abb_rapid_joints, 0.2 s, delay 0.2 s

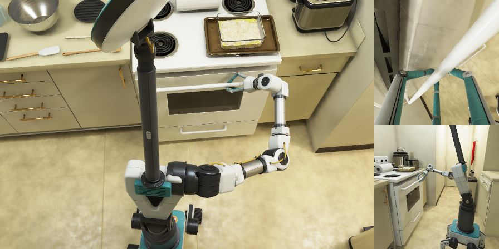R joints 61 54 -24 76 -85 78 -18, 745 -295 769, 38 61 -70, -81 -15 -57, 10, tips 0 -13 198, 9 5 198, -9 5 198. Torso joints 130. Base. Camera -327 -181 2298, 47 5 -88, 9 -100 -1
MoveAbsJ [61.3,54.2,-24.1,76.2,-84.6,78.0,-17.6], vmax, fine, tool0;
g_MoveTo 9.6;
Set_thumb [0.0,-12.5,198.2];
Set_index [9.0,5.3,197.9];
Set_middle [-9.1,5.5,197.9];
Set_torso [130.3];
Set_base [0.0,0.0,0.0];

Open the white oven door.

MoveAbsJ [60.7,54.6,-23.8,76.9,-84.5,77.5,-17.4], vmax, fine, tool0;
g_MoveTo 52.8;
Set_thumb [0.0,21.5,182.7];
Set_index [-31.0,-18.2,174.5];
Set_middle [31.0,-18.1,174.2];
